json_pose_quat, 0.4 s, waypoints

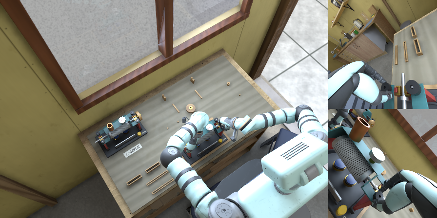R 385 -129 151, 0 0 -100, 99 16 0, 8, tips 13 25 104, 13 54 105, 6 37 53. L 386 89 150, 0 0 -100, 62 -79 0, 8, tips 12 -25 104, 13 -53 106, 5 -38 53. Base. Camera 50 435 1609, 37 -22 -90, -56 -83 -3
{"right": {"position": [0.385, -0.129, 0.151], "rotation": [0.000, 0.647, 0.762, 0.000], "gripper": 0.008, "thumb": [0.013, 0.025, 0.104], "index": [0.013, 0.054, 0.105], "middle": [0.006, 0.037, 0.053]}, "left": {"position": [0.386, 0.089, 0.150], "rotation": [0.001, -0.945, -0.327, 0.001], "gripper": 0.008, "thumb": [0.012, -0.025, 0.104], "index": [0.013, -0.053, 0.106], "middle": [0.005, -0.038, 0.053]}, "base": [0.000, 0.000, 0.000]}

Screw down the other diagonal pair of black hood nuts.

{"right": {"rotation": [0.000, 0.621, 0.783, 0.000], "gripper": 0.007, "thumb": [0.013, 0.024, 0.104]}, "left": {"position": [0.387, 0.089, 0.151], "rotation": [0.000, -0.932, -0.362, -0.002], "gripper": 0.007, "thumb": [0.012, -0.024, 0.104], "index": [0.013, -0.054, 0.106]}}
